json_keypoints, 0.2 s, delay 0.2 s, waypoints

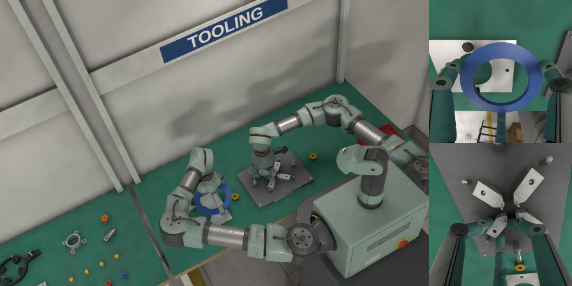R 493 97 32, 4 0 -100, -73 68 -3, 27, tips 0 -23 147, 17 11 146, -18 10 145. L 471 331 80, 0 0 -100, 50 -87 0, 138, tips 0 79 147, 67 -36 147, -66 -35 148. Base. Camera -482 547 1535, 62 -18 -76, -45 -88 -16
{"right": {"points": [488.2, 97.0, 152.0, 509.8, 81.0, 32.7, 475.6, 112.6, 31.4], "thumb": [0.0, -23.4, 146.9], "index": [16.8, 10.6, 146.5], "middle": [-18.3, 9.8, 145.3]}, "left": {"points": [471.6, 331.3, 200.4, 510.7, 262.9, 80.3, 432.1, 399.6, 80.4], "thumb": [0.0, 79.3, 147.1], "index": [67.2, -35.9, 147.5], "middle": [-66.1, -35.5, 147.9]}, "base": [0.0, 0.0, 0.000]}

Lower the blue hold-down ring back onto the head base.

{"right": {"points": [487.9, 97.5, 150.4, 504.0, 86.6, 31.0, 480.7, 108.1, 30.0], "thumb": [0.0, -16.2, 144.3], "index": [12.6, 3.1, 143.0], "middle": [-18.5, 7.2, 145.6]}, "left": {"points": [471.9, 331.4, 200.9, 505.9, 268.9, 80.7, 435.6, 393.7, 81.1], "thumb": [-1.0, 46.4, 152.1], "index": [41.8, -16.9, 151.5], "middle": [-35.3, -10.3, 149.9]}, "base": [0.4, 0.4, 0.001]}
